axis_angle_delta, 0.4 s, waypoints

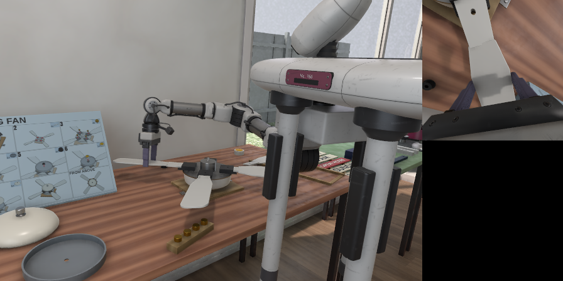R 656 380 85, -12 8 -99, -84 53 14, 76. Base. Camera -510 637 490, 88 -39 -25, -40 -92 4

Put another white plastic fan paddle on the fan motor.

position: -0.8 -0.5 0.1; rotation: 0.03 0.07 1.00 1.9; gripper: 6.6
